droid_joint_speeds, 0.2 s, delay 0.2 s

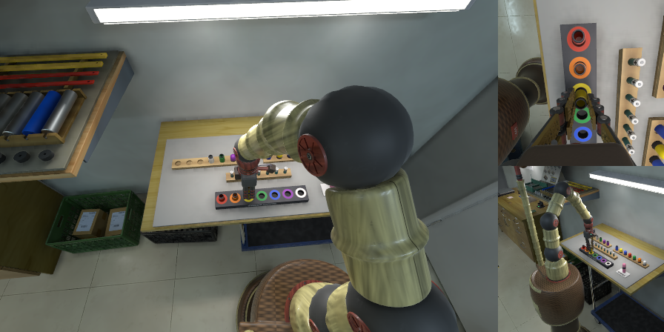R joints -27 4 35 107 0 34 -69, 437 209 84, 0 -1 -100, 99 12 0, 22. Torso joints 286. Camera 47 196 860, 55 2 -83, 3 -100 0

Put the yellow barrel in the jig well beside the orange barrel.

[0.00, 0.08, 0.06, -0.03, 0.00, -0.12, 0.00, 1.00, 0.000]
